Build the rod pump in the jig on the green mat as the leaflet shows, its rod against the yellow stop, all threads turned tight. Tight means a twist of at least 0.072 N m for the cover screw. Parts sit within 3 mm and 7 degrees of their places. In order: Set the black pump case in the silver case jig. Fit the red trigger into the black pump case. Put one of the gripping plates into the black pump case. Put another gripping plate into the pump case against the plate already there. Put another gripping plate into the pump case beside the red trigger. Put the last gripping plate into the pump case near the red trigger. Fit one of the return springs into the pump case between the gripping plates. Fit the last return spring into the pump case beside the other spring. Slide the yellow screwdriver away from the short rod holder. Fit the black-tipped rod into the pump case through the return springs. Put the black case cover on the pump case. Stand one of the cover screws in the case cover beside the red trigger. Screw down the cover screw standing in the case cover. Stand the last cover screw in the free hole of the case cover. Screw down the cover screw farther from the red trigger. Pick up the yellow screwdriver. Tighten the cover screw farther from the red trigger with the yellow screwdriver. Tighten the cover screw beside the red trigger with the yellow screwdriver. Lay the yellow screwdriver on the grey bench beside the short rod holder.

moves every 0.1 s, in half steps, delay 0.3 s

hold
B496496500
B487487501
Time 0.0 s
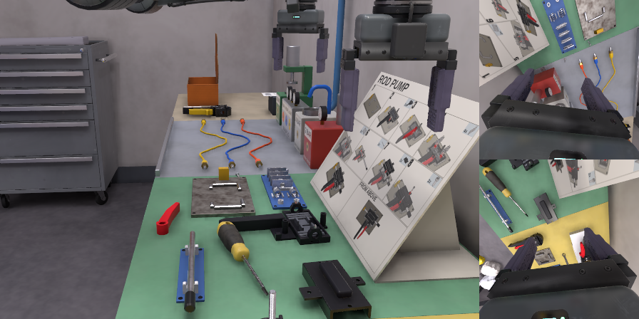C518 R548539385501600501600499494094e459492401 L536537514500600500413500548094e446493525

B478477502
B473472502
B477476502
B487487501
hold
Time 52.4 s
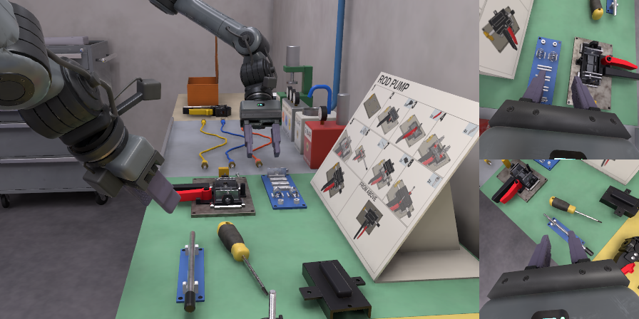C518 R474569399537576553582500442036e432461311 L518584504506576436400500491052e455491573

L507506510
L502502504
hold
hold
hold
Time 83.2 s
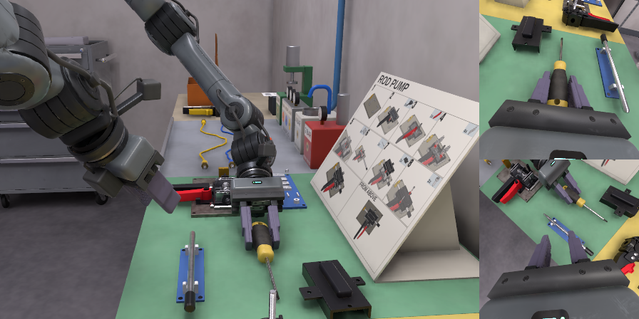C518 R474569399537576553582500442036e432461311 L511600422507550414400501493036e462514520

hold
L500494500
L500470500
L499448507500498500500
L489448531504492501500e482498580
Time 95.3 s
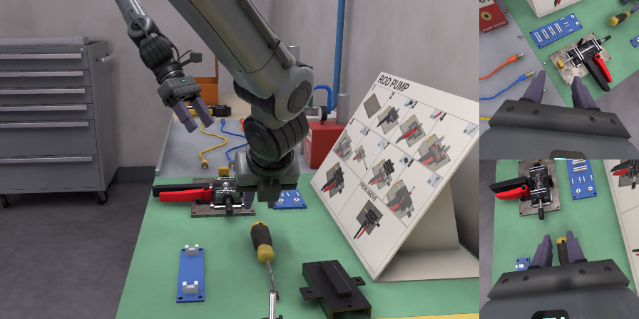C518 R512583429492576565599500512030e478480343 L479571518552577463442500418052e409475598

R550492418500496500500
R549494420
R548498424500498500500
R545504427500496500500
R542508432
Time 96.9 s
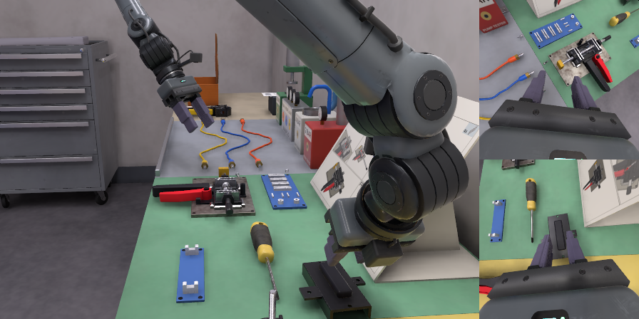C518 R537583387488575565598500518030e483478348 L479571518552577463442500418052e409475598

R494538527
R496534513
R499526504
R500516500
hold
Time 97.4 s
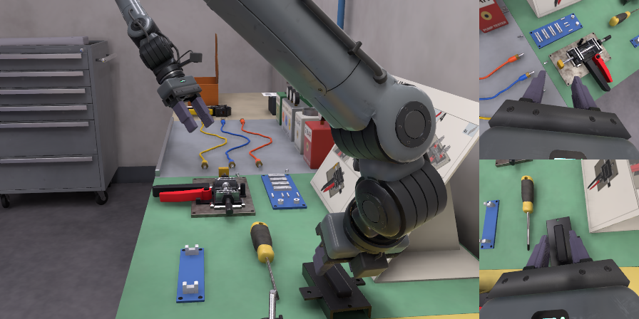C518 R535592393488575565598500518040e484485355 L479571518552577463442500418052e409475598

hold
hold
R499500501500500500460
hold
R500500500
hold
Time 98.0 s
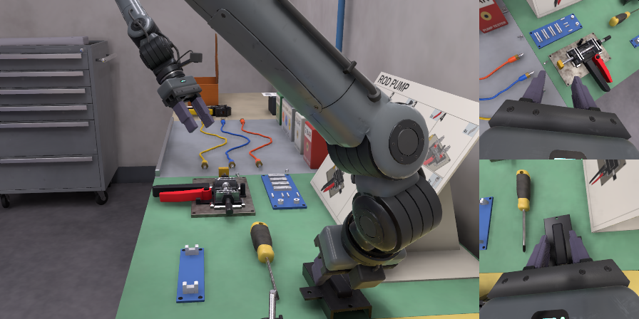C518 R535595394488575565598500518040e484487356 L479571518552577463442500418052e409475598

hold
hold
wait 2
R497472506
R493444516
R481444540500502500500
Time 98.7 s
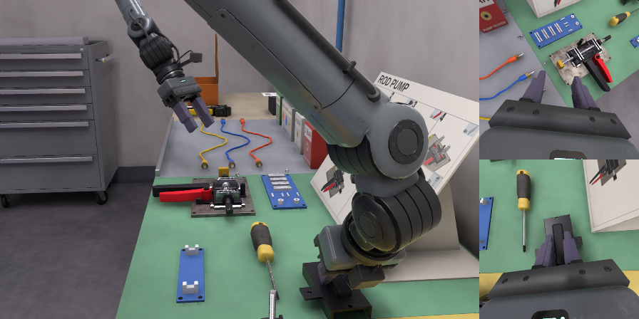C518 R535595394488575565598500518021e484487356 L479571518552577463442500418052e409475598

R465460572
R456470590501502501500
R456474593500502500500
R456482590500504500500
R454488592
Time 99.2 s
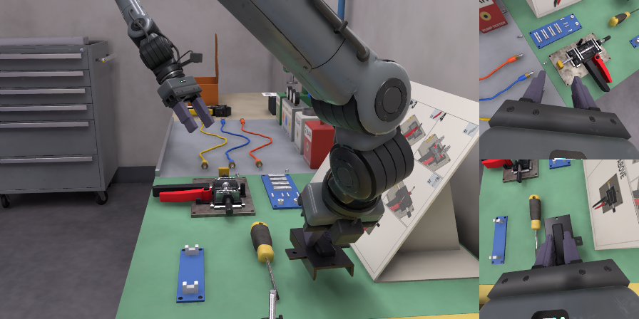C518 R528583408489575565599500516021e481477345 L479571518552577463442500418052e409475598

R454492595
R456492596501502499500
R454492595500504500500
R453490593500504500500
R454490595
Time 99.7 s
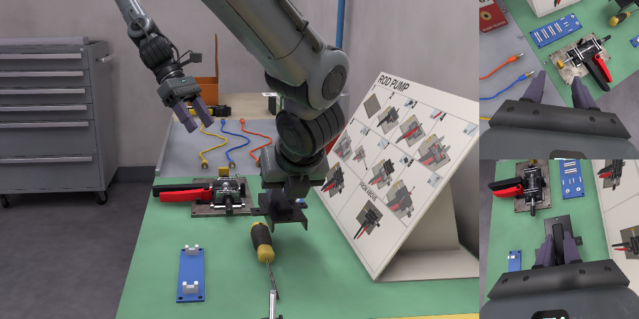C518 R517580434491575565599500514021e481480346 L479571518552577463442500418052e409475598

R454492592501502501500
R454496592501504501500
R454500592500504500500
R453506593
R457512589500502500500
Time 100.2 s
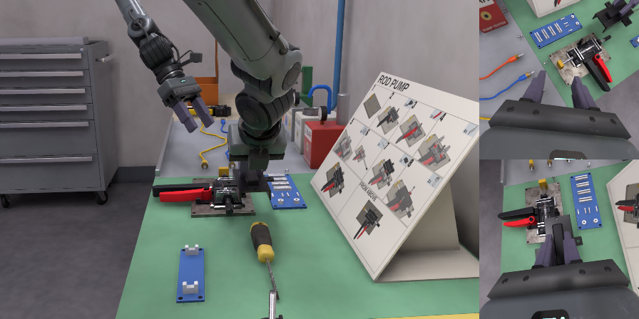C518 R504578460492575566599500511021e484486356 L479571518552577463442500418052e409475598

R469524564
R483532536501502499500e498522537
R492526514
R497512506
hold
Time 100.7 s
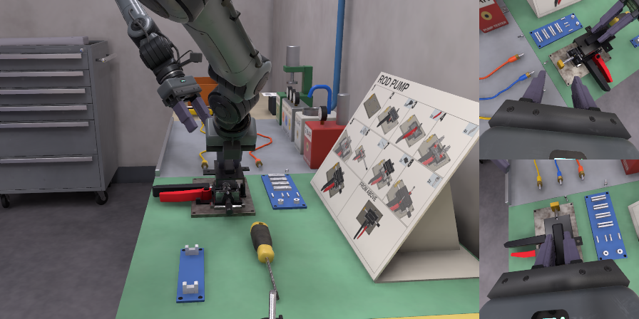C518 R495583480494575566600500509021e486494370 L479571518552577463442500418052e409475598

hold
hold
R500500500
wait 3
R500508500
R499516499
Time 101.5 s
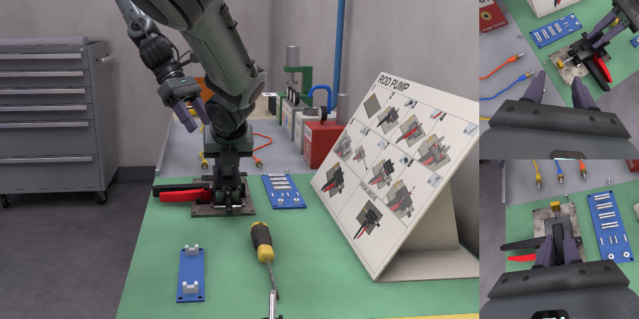C518 R494585481494575566600500509021e486495371 L479571518552577463442500418052e409475598

R497518500499500499500
R500518500
R501516499
R500512500
R499506499
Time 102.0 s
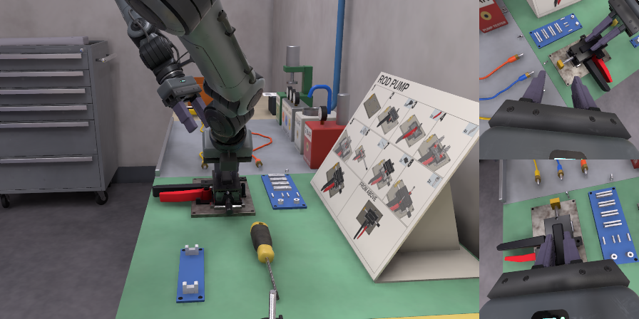C518 R494589481495575566600499509021e485496373 L479571518552577463442500418052e409475598

hold
hold
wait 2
Le513494501
hold
Le516492501
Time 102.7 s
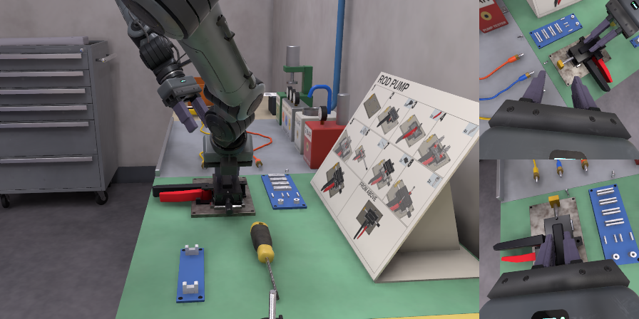C518 R494590481494575566600500509021e485497373 L479571518552577463442500418052e409475598

hold
Le514490502
hold
R499504499500500500511 L511502500499490499470e517504497
L535514498497464497500
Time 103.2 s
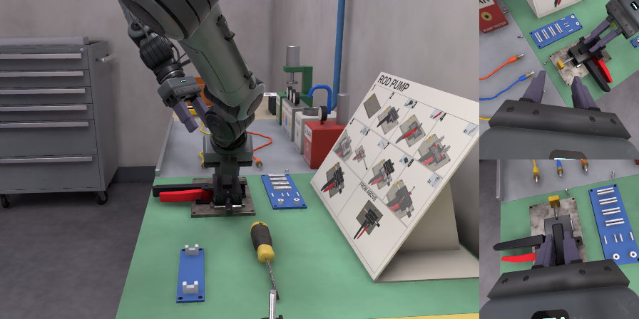C518 R494590481494575566600500509021e485497373 L479571518552577463442500418052e413472598

R497494497 L561520497498444493500
R496472490500502500500 L565524496497438492500
R492456473500506500500 L564522497497436492500
R483462442499512499500 L562522498500434492500
R474472417499518499500 L561524497503434491500
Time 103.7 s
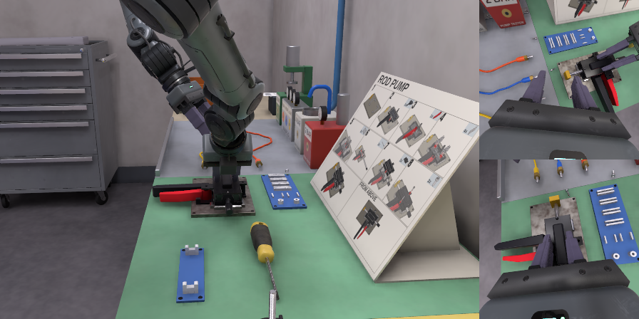C518 R493587481495575566600500508032e485496371 L490575517565574482474500403042e421484593

R467480407499520501500 L558524497503434491500
R467480407501520501500 L557524499501434493500e577580396
R468478409500520500500 L557524501504434493500e598556386
R469478407500520500500 L555524500506434494500e606534380
R469480407500518500500 L555522497506436494500e593516384
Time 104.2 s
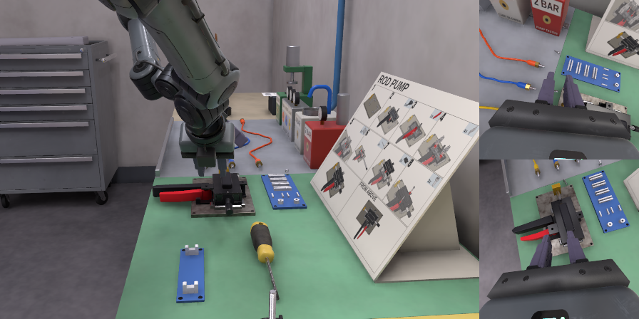C518 R486579459505576565600500492032e476491347 L506581516569568525534500406022e436508571

R467482407500518500500 L555522497507436493500e568516388
R468480409500520500500 L555520497507434493500e542524380
R467478407499520501500 L549520495507436496500e522528369
R469478407499520501500 L544520492506442497500
R468480409500520500500 L532518495504452498500
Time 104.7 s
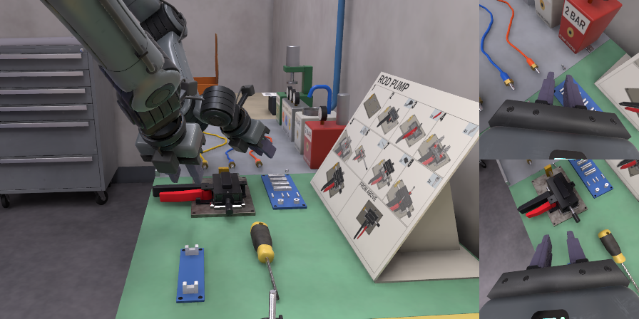C518 R477573434518576563596500473032e457481325 L522587516545562564582499443022e456515539

R468480409500520500500 L516512498503470500500
R467480407500520500500 L504506501501488501500
R465480409500520500500
R468480409500520500500 L501502501500500500500
R469480407500518500500
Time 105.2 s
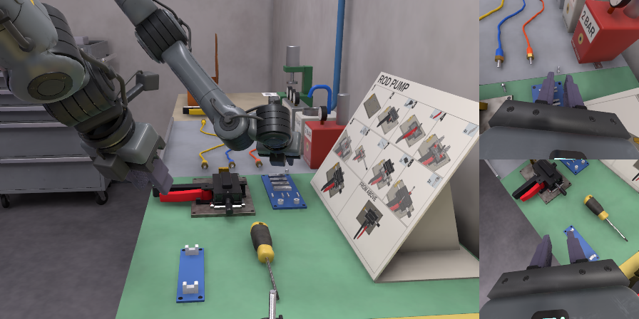C518 R467567408529577557589500455032e434464312 L529591514519559579597500477022e458517512

R474482420500516500500
R486490459
R497498492 L500500503
hold
hold
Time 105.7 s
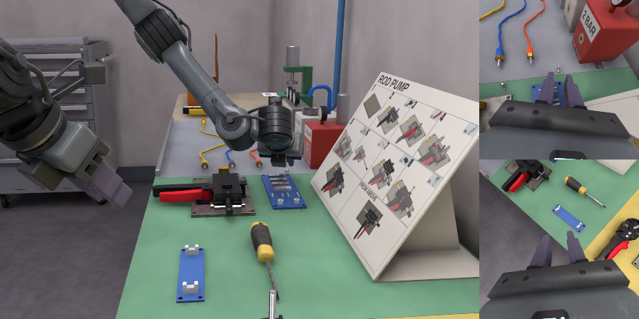C518 R460562387537577552582500442032e418448309 L529591514519559579597500477022e458517511

L503510517
L508520538500498500500
L508522549
L510520545500498500500
L509520534
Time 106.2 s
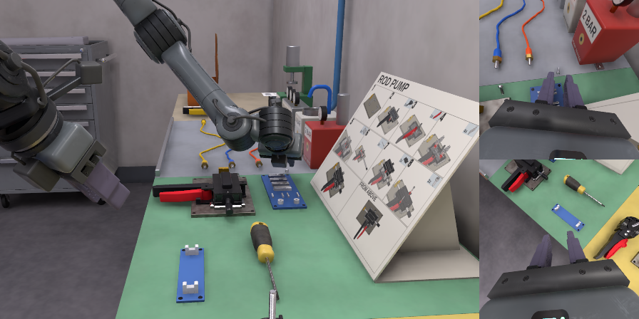C518 R460562387537577553582500442032e418448309 L530593519518558579597500478022e457518512

L508518521
L503518508
L500516503
L499510499
hold
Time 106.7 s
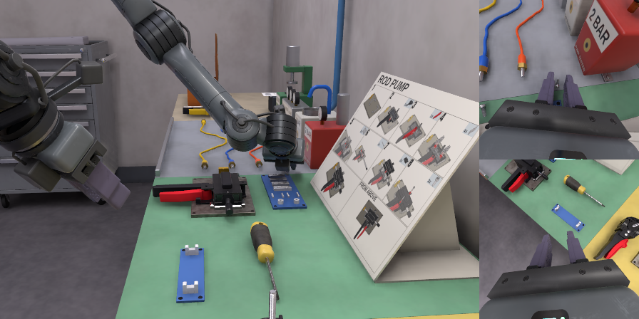C518 R460562387537577553582500442032e418448309 L532599527517558579598500479022e457518511

hold
L500502500499500501478
hold
hold
hold
hold
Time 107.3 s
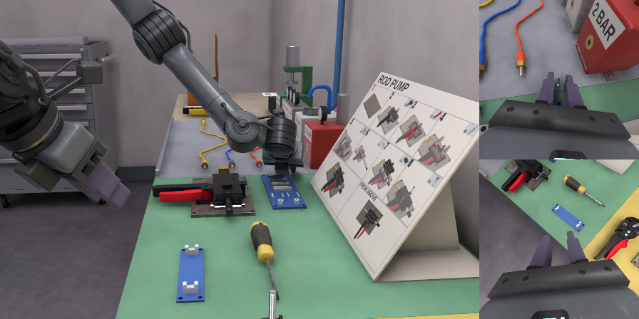C518 R460562387537577553582500442032e418448309 L532600527517559579598500479022e457518510

L497502500500500500500
hold
hold
L497482500
L497464500
L500470503
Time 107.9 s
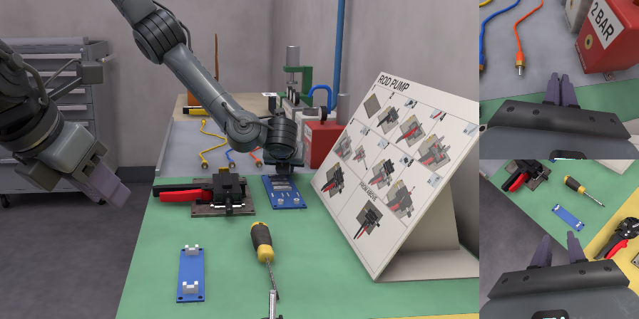C518 R460562387537577553582500442032e418448309 L533600527518559579598500478008e457518510

L501484501
hold
hold
hold
hold
